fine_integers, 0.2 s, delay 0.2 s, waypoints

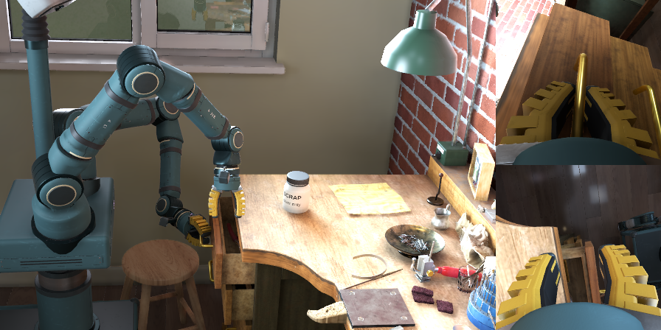R 488 -174 227, -2 -34 -94, -100 5 0, 43. L 450 23 40, 50 -86 -8, -14 0 -99, 7. Camera 272 -1744 1075, 15 90 -41, 99 -15 5
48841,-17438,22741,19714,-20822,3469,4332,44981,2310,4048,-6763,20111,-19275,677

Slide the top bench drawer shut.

49838,-22341,23184,19639,-20917,3462,4178,49550,2054,4049,-6792,20092,-19223,0
